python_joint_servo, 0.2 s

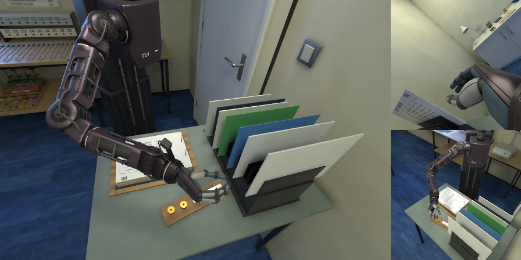R joints 35 53 -46 82 118 12 39, 645 -278 263, 69 72 2, 72 -69 -9, 13, tips 13 27 104, 18 52 106, 3 52 105, -10 52 102, -24 54 92. Torso joints 737. Base. Camera 703 -518 660, -39 61 -70, 81 59 6
arm.servo_j([0.610, 0.924, -0.811, 1.437, 2.055, 0.204, 0.679])
arm.gripper.move(0.013)
arm.move_thumb(0.013, 0.027, 0.104)
arm.move_index(0.018, 0.052, 0.106)
arm.move_middle(0.003, 0.052, 0.105)
arm.move_ring(-0.010, 0.052, 0.102)
arm.move_little(-0.024, 0.054, 0.092)
torso.move(0.737)
base.move(0.000, 0.000, 0.000)

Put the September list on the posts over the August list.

arm.servo_j([0.654, 0.767, -0.805, 1.322, 1.934, 0.240, 0.645])
